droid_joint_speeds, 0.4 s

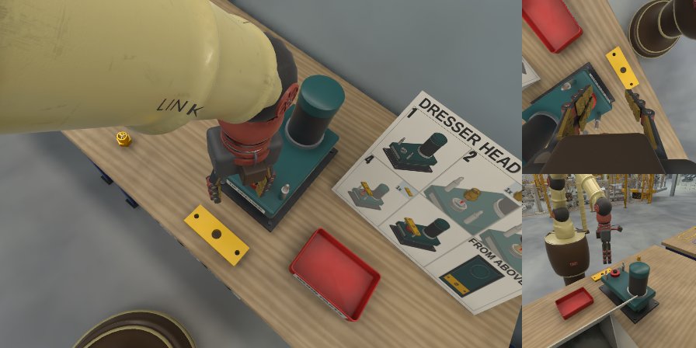R joints -16 12 26 95 0 47 123, 564 156 1033, 1 0 -100, -96 30 -1, 67. Torso joints 262. Camera 424 10 1514, 36 27 -89, 79 -60 13

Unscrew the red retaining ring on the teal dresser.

[0.01, 0.34, -0.14, -0.43, 0.01, 0.22, 0.61, 0.49, 0.000]
